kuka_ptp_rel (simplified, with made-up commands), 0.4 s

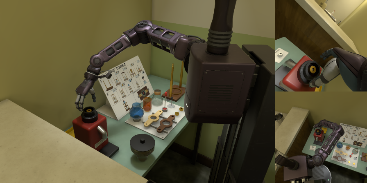R joints 100 52 -125 88 127 -33 -46, 533 -206 283, -1 -1 -100, 53 85 -1, 74, tips 13 -4 104, 20 83 105, 5 83 105, -9 34 55, -18 33 50. Torso joints 782. Base. Camera 241 658 860, 6 -86 -50, -100 -7 0

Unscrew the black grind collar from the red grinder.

PTP_REL {A1 11.63, A2 -5.81, A3 -19.42, A4 9.48, A5 -37.59, A6 15.73, A7 60.89}
GRIP(73.8)
